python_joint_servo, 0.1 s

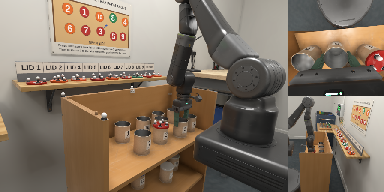R joints 14 50 116 1 14 -11, 371 -143 74, 0 0 -100, 5 100 0, 70. Torso joints 386. Base. Camera -37 589 390, 66 -72 -22, -73 -68 4
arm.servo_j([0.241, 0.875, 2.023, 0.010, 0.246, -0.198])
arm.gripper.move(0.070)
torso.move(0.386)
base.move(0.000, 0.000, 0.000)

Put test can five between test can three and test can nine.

arm.servo_j([0.241, 0.884, 2.021, 0.010, 0.241, -0.199])
arm.gripper.move(0.086)
